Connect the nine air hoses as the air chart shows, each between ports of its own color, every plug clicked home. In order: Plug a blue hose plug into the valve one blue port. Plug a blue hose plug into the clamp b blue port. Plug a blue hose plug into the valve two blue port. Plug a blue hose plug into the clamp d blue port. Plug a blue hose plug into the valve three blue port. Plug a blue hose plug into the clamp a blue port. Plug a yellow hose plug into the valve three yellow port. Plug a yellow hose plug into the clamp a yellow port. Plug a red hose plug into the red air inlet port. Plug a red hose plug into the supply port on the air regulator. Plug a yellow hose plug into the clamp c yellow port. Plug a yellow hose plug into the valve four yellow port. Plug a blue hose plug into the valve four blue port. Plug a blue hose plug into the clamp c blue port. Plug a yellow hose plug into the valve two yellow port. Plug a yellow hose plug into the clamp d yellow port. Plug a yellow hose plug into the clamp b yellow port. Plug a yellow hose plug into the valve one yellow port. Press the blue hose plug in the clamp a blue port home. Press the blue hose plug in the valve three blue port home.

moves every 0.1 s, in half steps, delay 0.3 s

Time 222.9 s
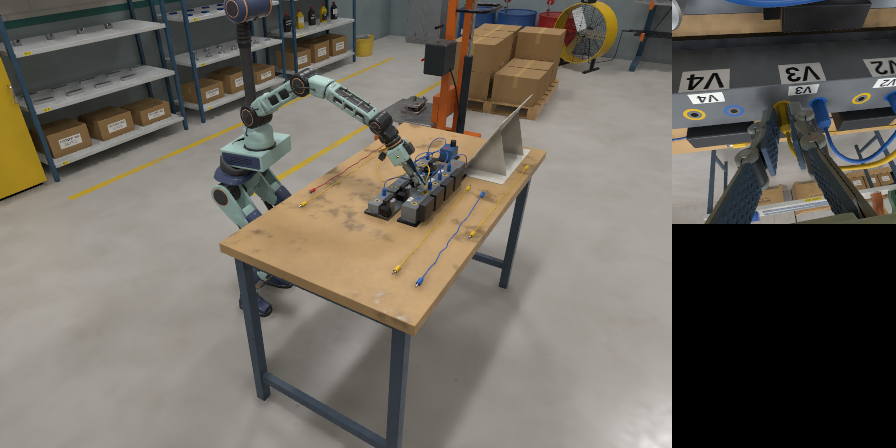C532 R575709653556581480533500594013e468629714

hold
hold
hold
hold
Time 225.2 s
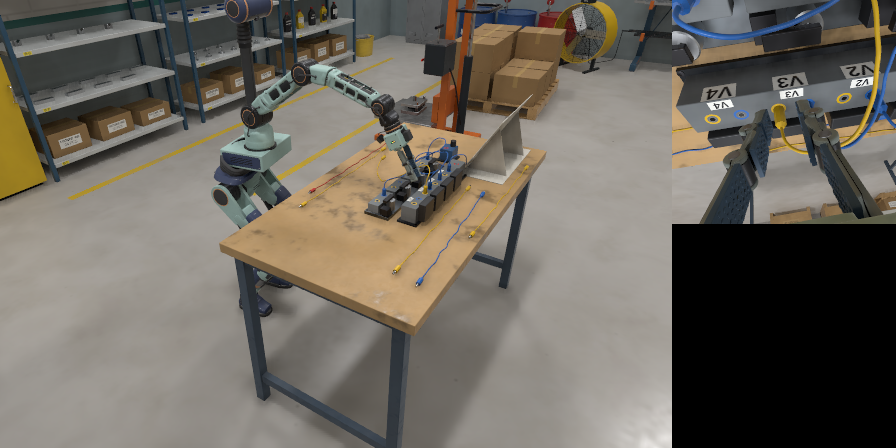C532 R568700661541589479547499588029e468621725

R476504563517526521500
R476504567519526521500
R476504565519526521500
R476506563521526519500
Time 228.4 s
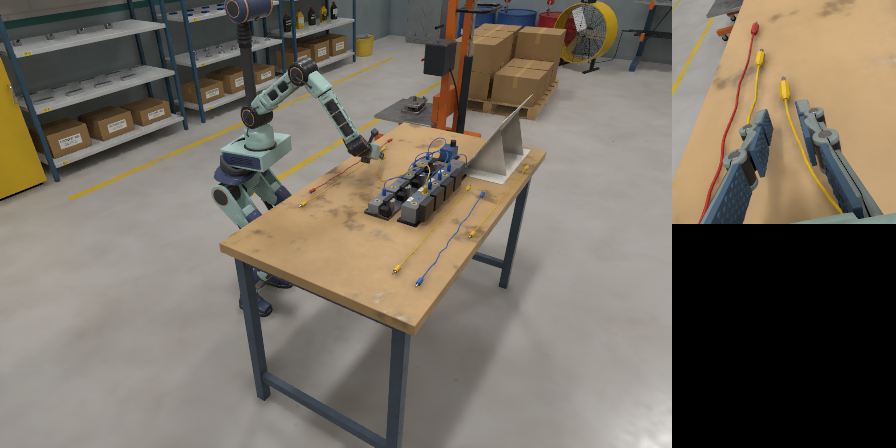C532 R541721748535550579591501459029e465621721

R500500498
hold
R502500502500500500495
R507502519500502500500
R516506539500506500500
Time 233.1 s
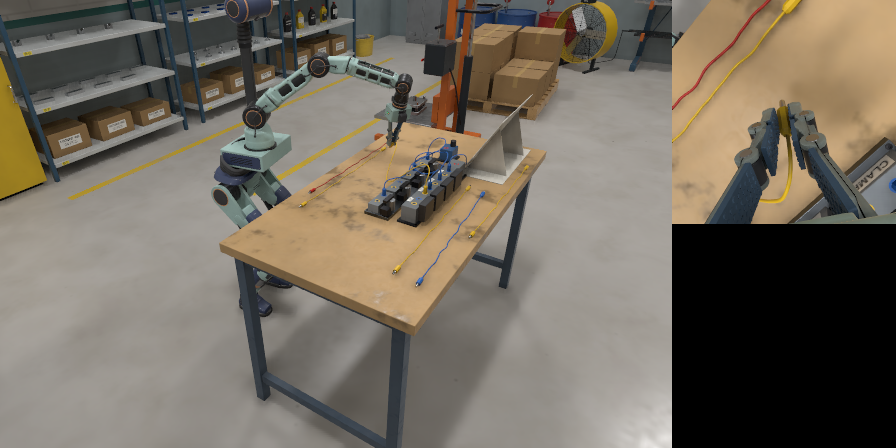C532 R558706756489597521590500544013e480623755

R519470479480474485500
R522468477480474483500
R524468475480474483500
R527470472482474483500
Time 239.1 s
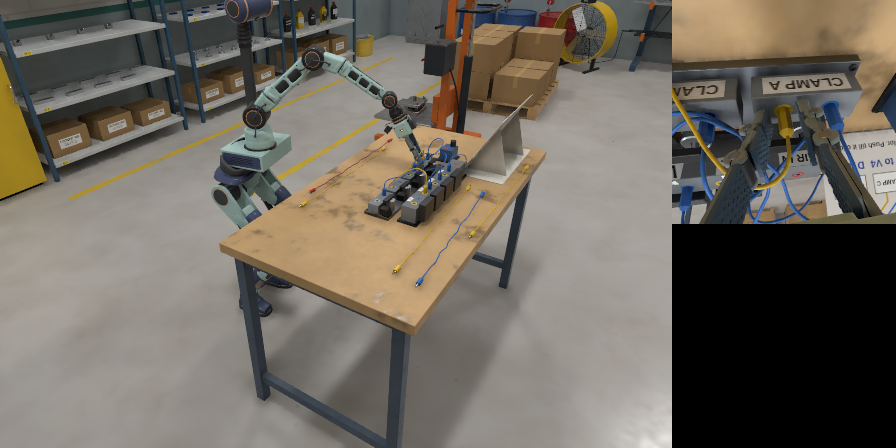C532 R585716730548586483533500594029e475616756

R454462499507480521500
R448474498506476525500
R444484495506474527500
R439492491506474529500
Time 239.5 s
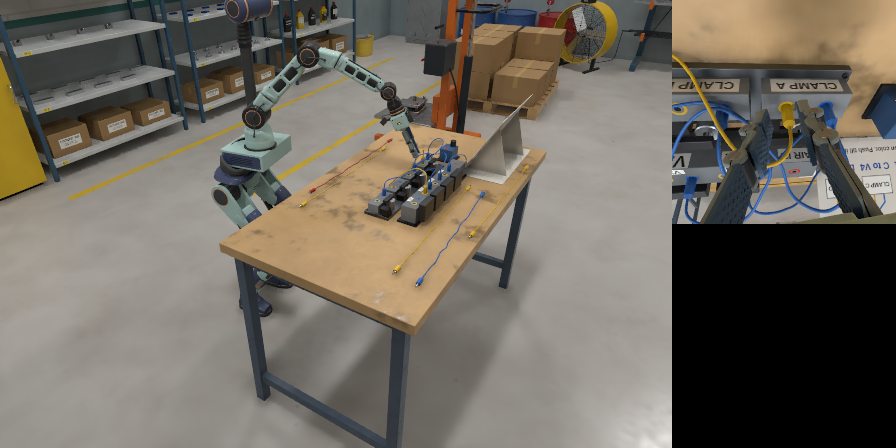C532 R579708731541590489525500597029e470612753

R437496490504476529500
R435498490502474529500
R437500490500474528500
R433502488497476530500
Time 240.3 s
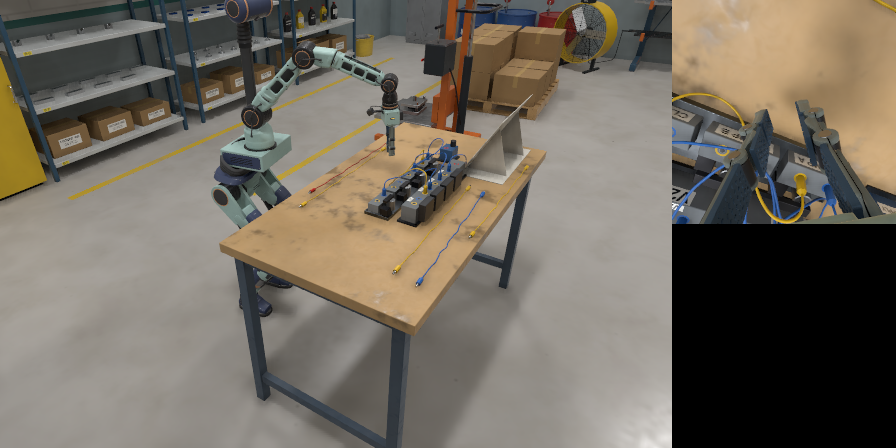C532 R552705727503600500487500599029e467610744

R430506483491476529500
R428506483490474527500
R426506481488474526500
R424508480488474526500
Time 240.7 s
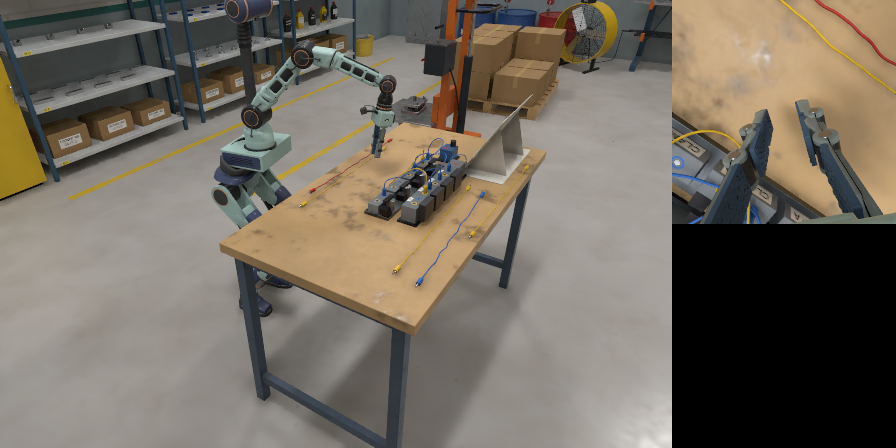C532 R536705724483598495468499595029e466610744

R424510480488474524500
R424510478486476524500
R426510479484476524500
R428512479484474522500
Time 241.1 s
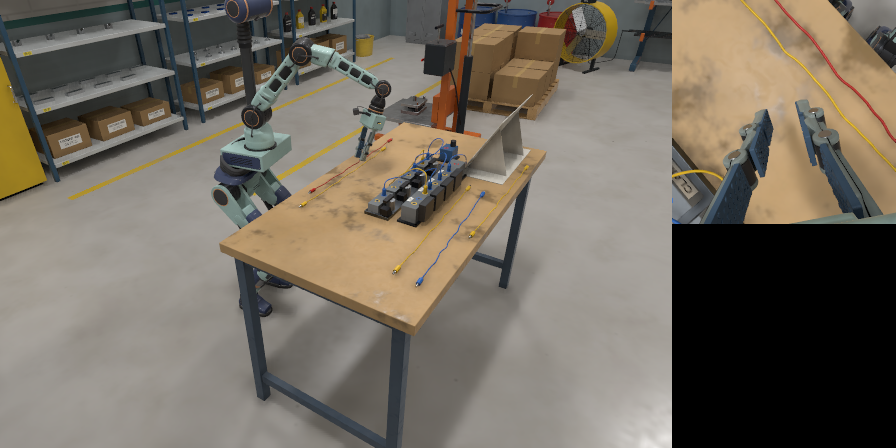C532 R519707720467593482450499587029e464607746

R426514479483474522500
R426516479481474521500
R432522479481474519500
R432528479481474517500
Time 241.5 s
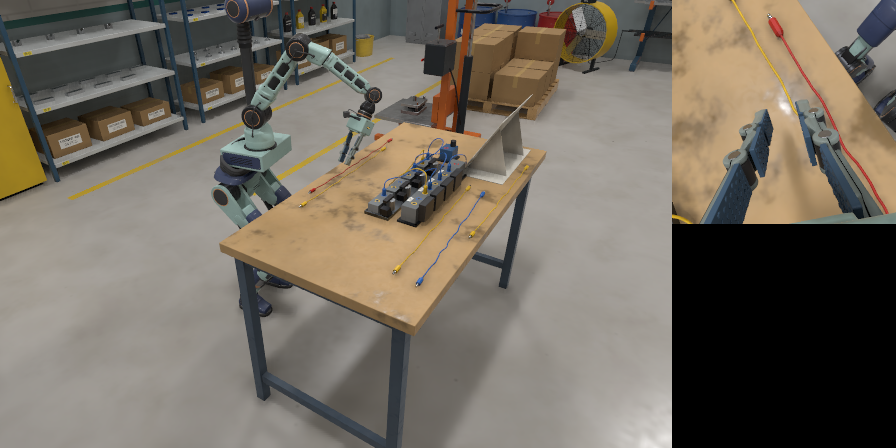C532 R503710715457583464435499576029e460604750

R445532479486480514500
R456536481491486509500
R474532488493492505500
R485522494
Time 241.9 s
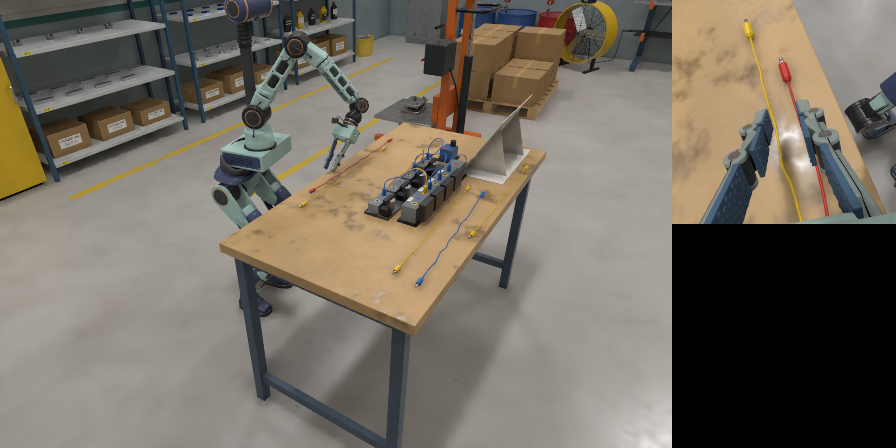C532 R488715710456570444421499562029e459602754

R494512497
hold
hold
hold
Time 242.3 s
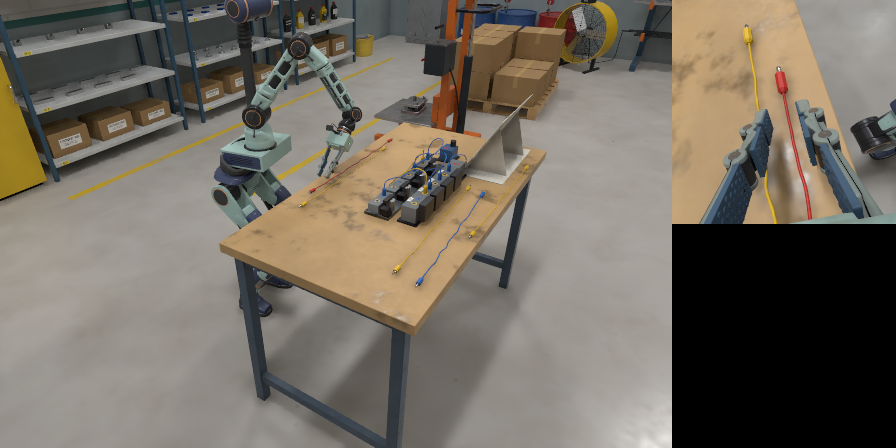C532 R483721708456566439418499558029e461604755

R488502484500502498495
R475504466
R467506454
R466508456
R471516463500502498500
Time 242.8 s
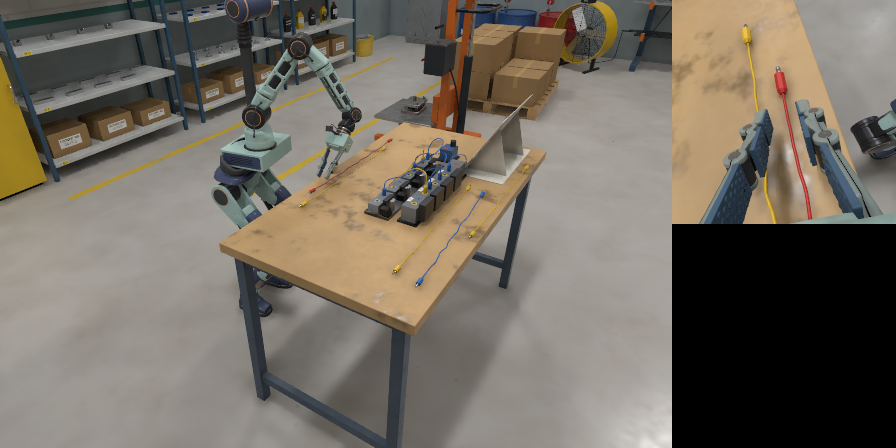C532 R481722706456567440419499558029e461604754

R482522475
R490524486
R493522493
R497518495
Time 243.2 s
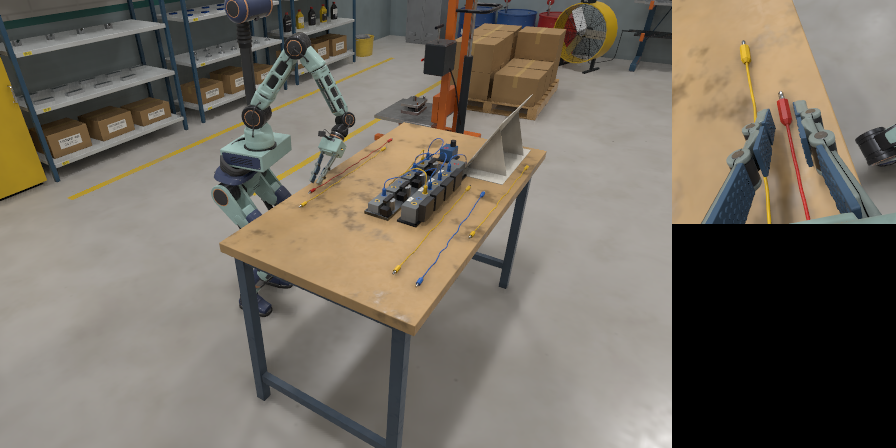C532 R474724697456567440419500559024e459603751

R497512495
hold
hold
R500500500500500500476
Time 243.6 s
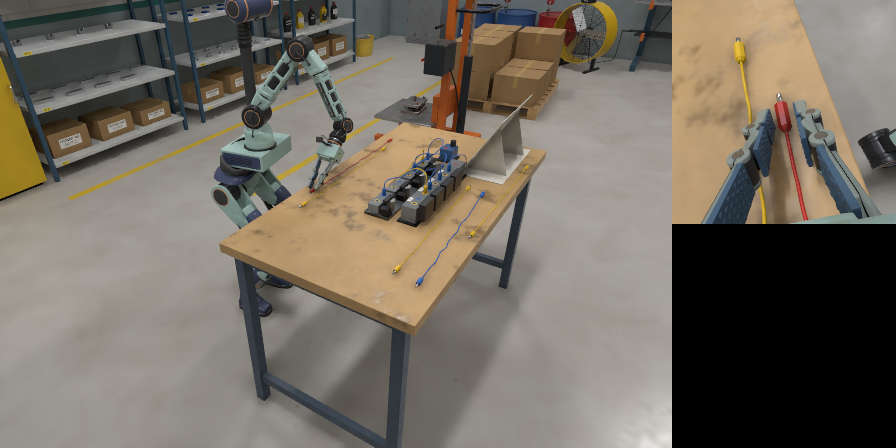C532 R473729694456567440419500559024e462605749

hold
hold
hold
hold
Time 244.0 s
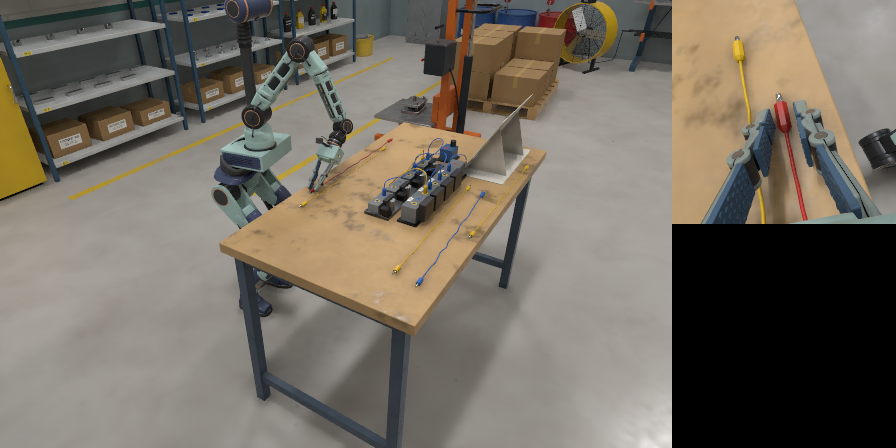C532 R472729694456567440419500559022e462605749

hold
hold
hold
R506484501504504499500
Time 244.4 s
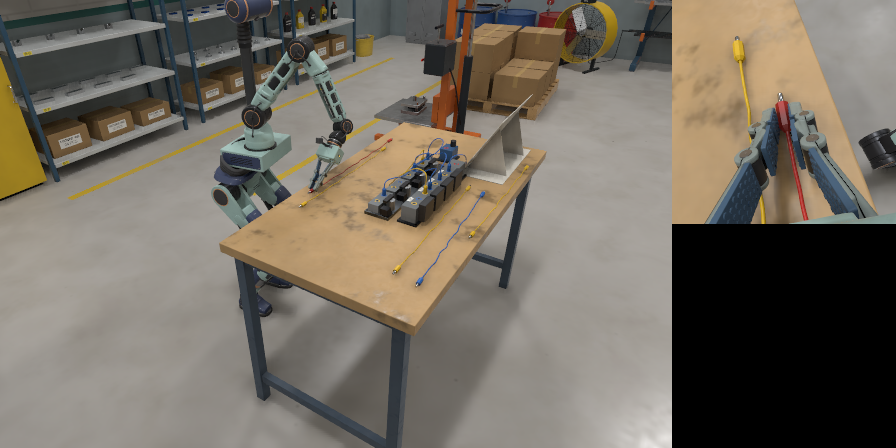C532 R472729694456567440419500559013e462605749

R516466502509508495500
R536446505514514488500
R555434509519520485500
R573432511519524481500
R581440512519524481500
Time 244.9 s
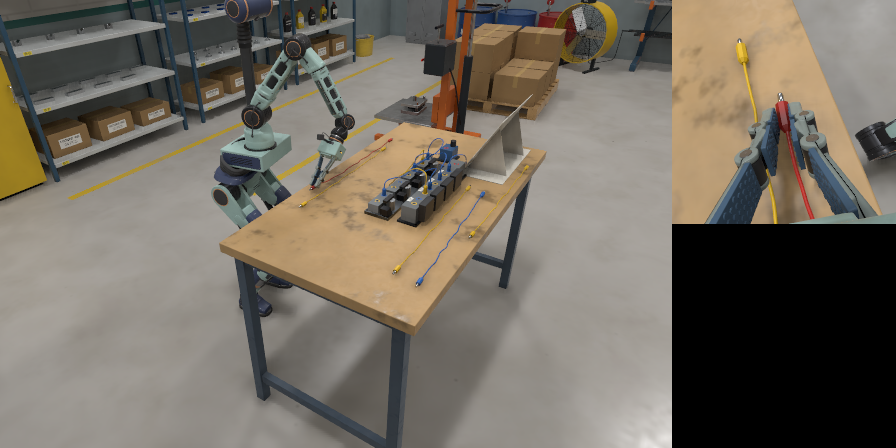C532 R475724695456571445422500562013e459603748

R587444513519524481500
R591446514517524478500
R591450514516524476500
R595452517516524476500
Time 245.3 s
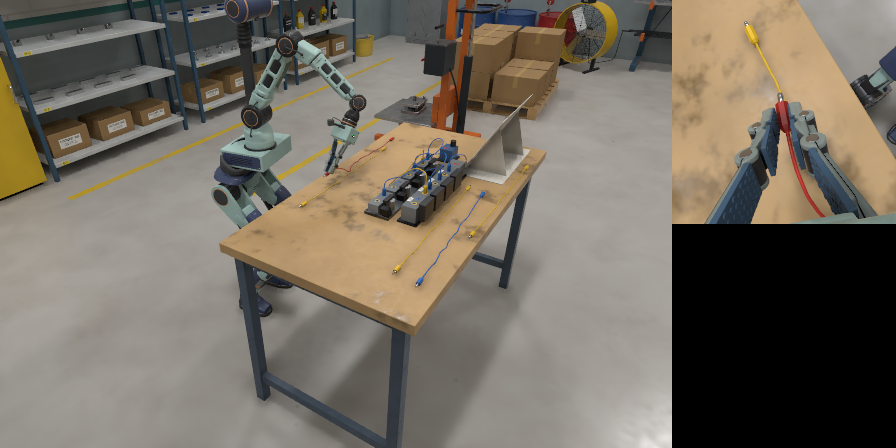C532 R492709697460584465434500575013e452599746

R595456517516524476500
R601458518514526474500
R598462519512526476500
R602464520510524473500
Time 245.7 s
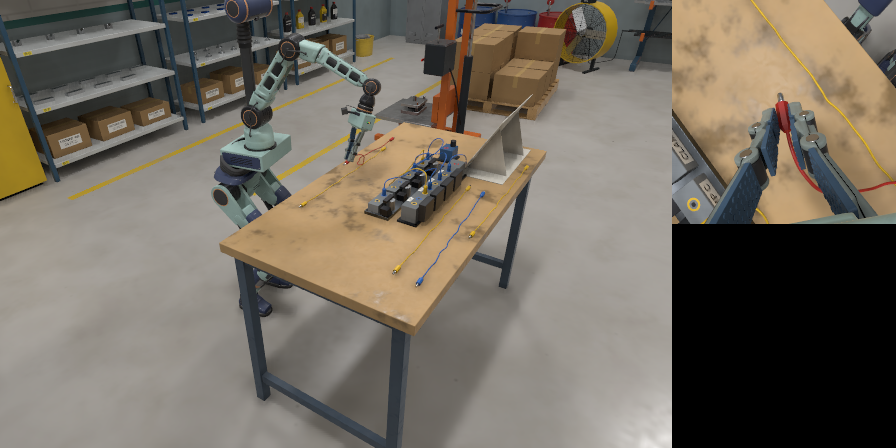C532 R512698701470594483449500586013e455602742

R602470520509524471500
R602472518509524471500
R606476518507524471500
R608482519507524471500
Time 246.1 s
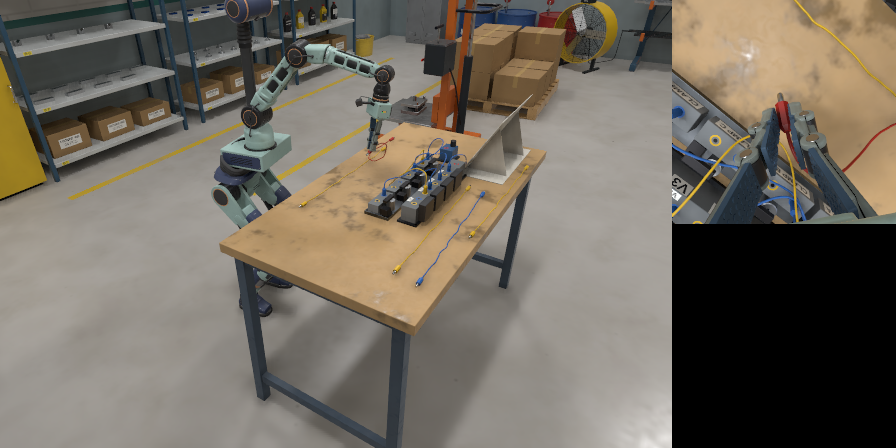C532 R534689705487599496466500594013e461608739

R608486519505524470500
R609490517503522468500
R609498517501522468500
R611502515501522466500
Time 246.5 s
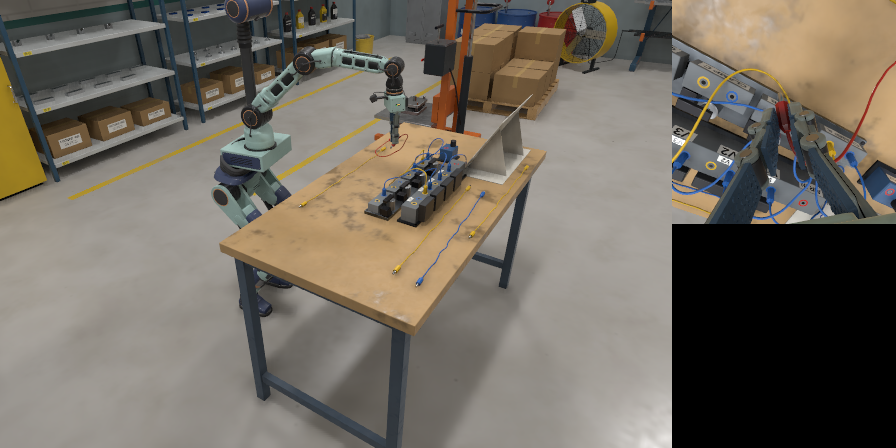C532 R558684709507600502484499599013e468614737

R612510511499522465500
R608516511497520467500
R608526509497520467500
R604536508495520465500
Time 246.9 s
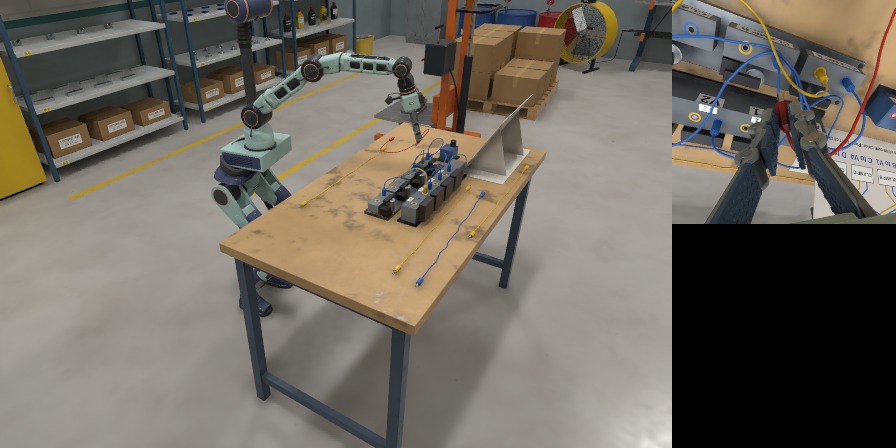C532 R581683713530595500501500600013e476622738

R596546505493518465500
R586550505493516467500
R568556504494514473500
R544554501495510481500
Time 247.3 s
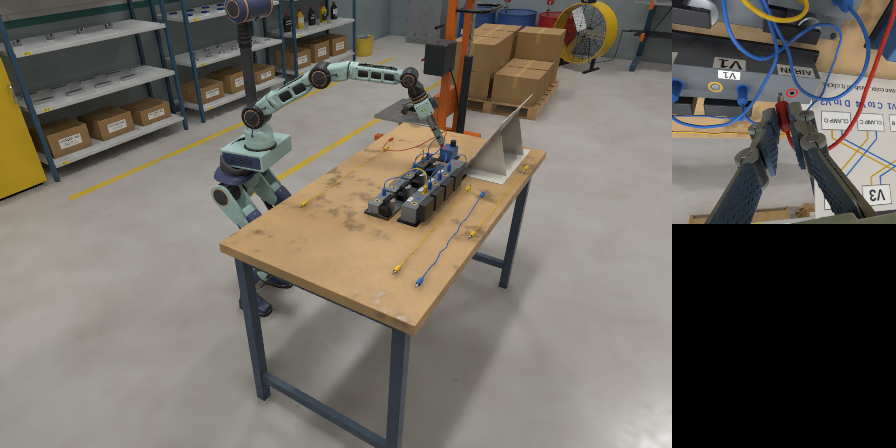C532 R604689715551585492516500599013e482629741

R522542499
R510530500499500496500
R502514500
hold
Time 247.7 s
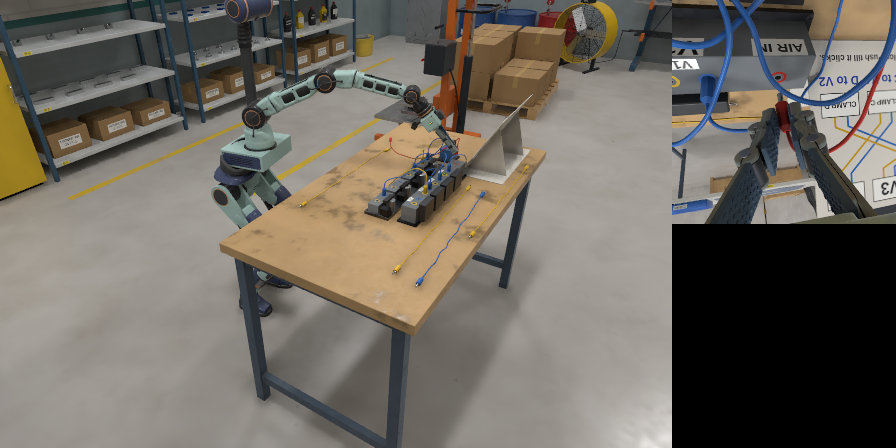C532 R617701715564575484525500597013e487636746

hold
hold
hold
R500504500
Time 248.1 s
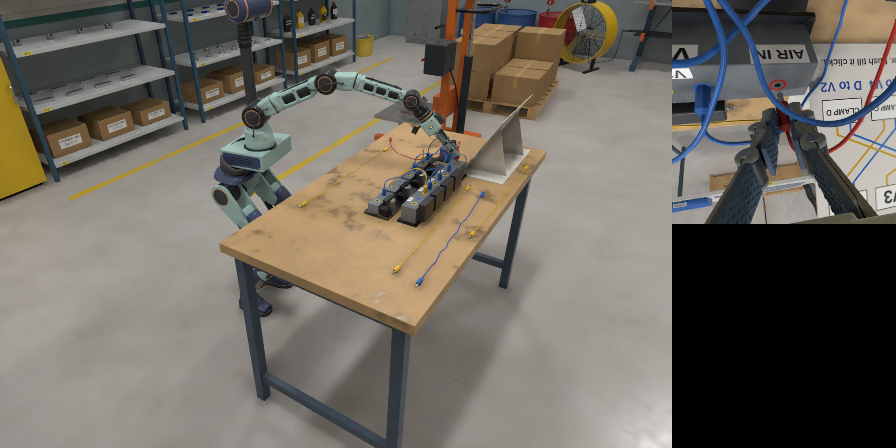C532 R618703715565574484525500597013e488637746

R500508500500502500500
R502508500
R500508500
R500508498
R500510498
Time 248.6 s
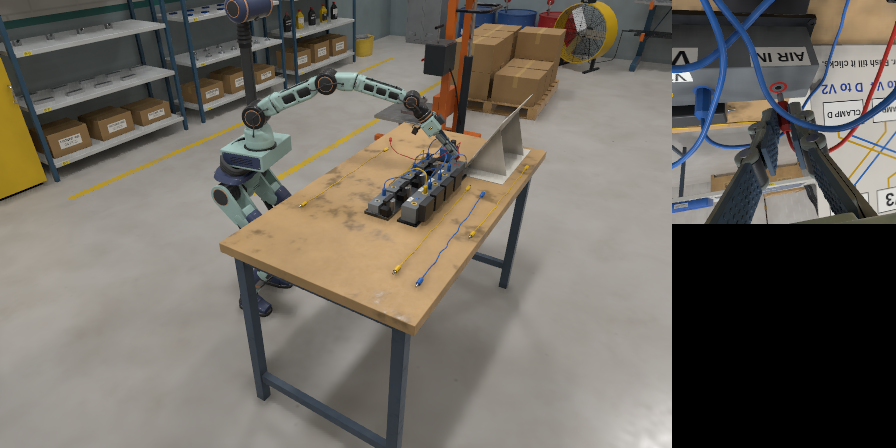C532 R618704715565574483525500597013e488637746

R500512500
R500512500
R500514500
R500516500
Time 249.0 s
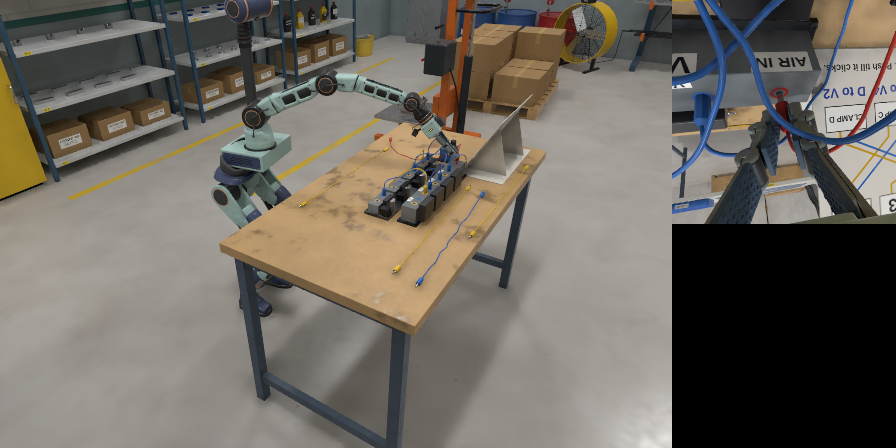C532 R618706715565574483525500597013e488638746

R500516500
R502518500
R502520500
R502524500
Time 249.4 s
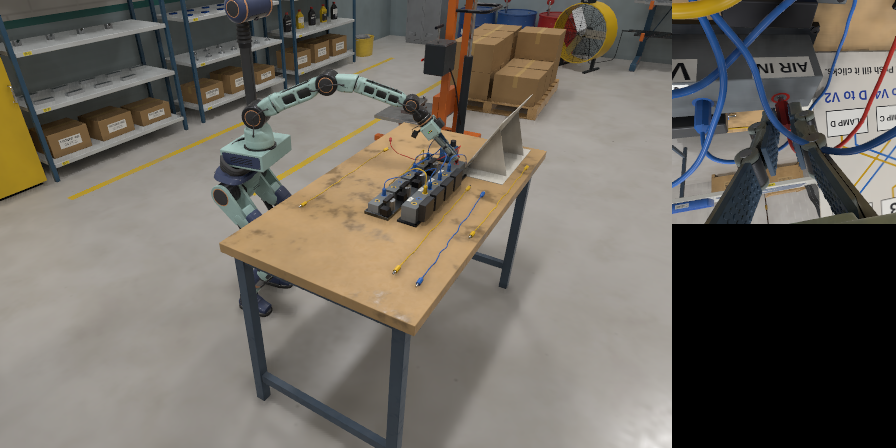C532 R618708715565574483525500597013e489638746

R502528500
R502530500
R500534500
R500538500
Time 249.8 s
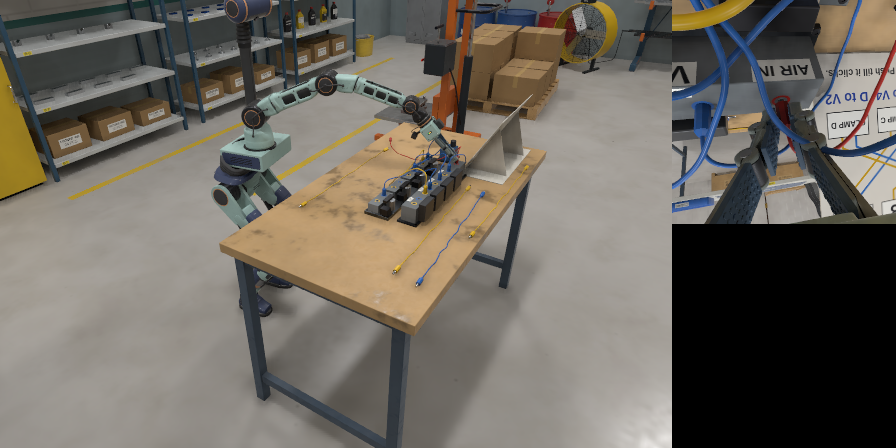C532 R618709715566573483526500597013e489639746

R500536500
R500542500
R502546500
R502550500
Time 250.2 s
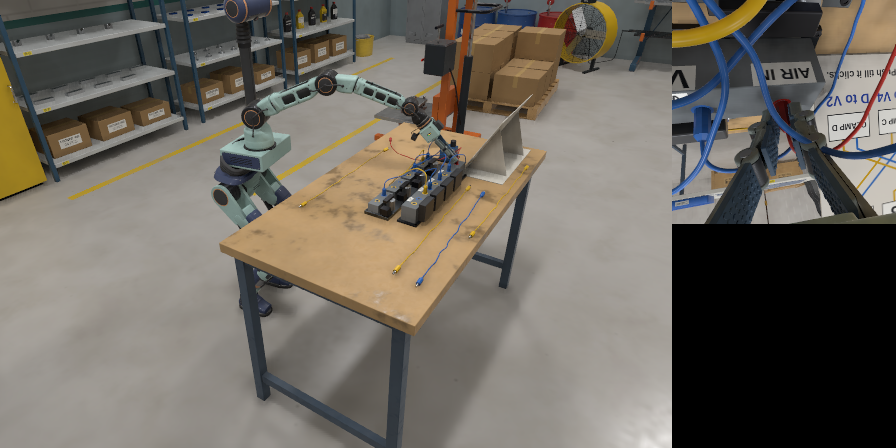C532 R618710715567573483526500597013e489639746

R502508500501500504500
hold
R502508500
hold
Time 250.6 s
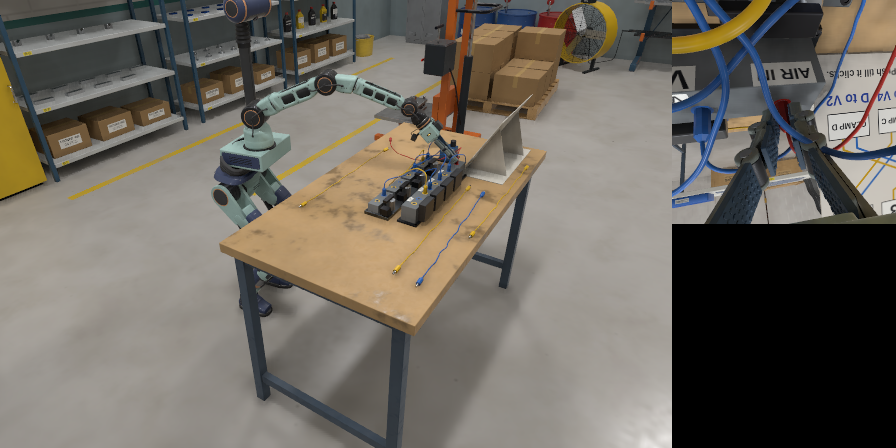C532 R618710715567572482526500597013e489639746

hold
hold
R502502500500500500500
hold
hold
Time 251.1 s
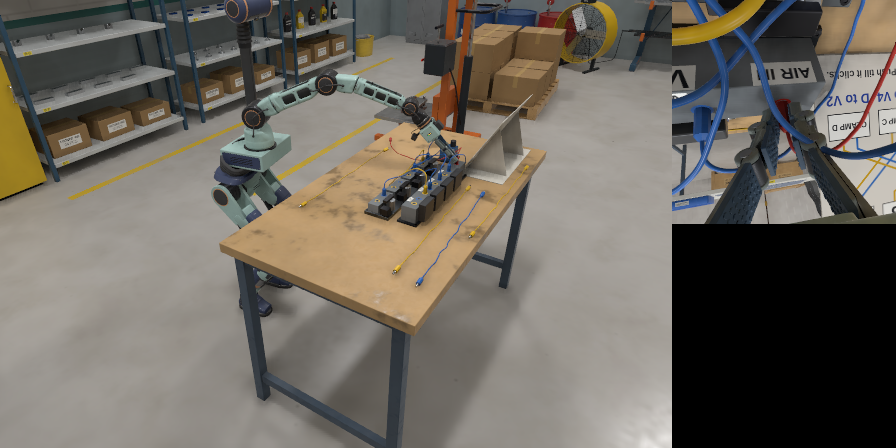C532 R618710715566573483526500597013e488638746

hold
R500500500
hold
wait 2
R500500500500500500516
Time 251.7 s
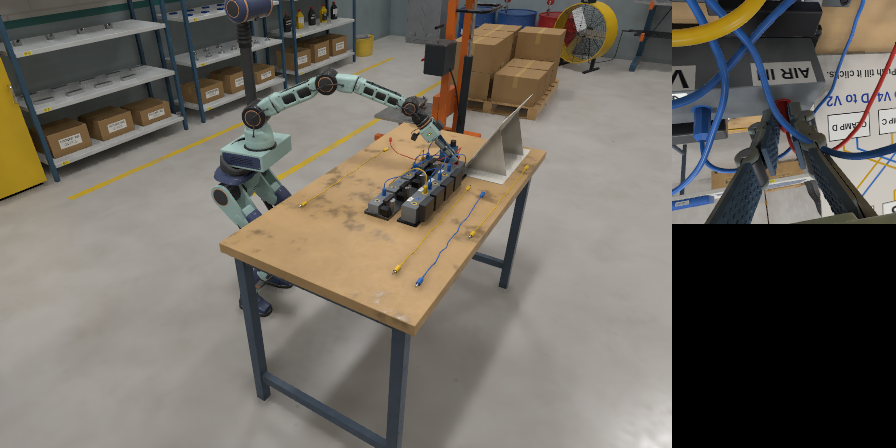C532 R618710715567573483526500597013e488638746

hold
hold
R500502500
R498500500500500502500
R490490502501500506500
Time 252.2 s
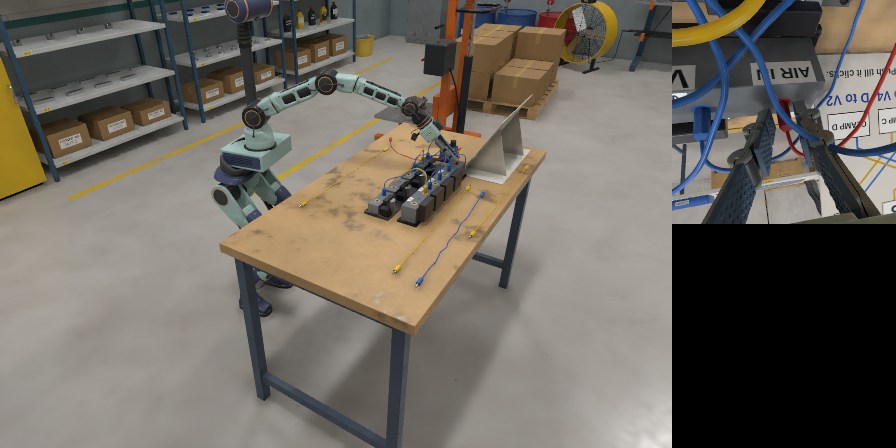C532 R618710715567573483526500597028e488638746

R478476509501504508500
R465458517502512512500
R451450527505518517500
R444452538507524521500
